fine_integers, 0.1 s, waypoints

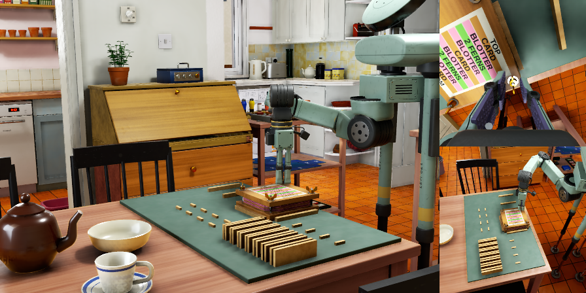R 533 56 837, 0 1 -100, -1 -100 -1, 27. Base. Camera 946 1600 1199, -14 -98 -16, -99 15 -2
53334,5636,83730,-31330,86,-30,2709,0,0,0

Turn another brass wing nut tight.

53313,5634,83820,-31326,76,-29,13,-7,-38,3
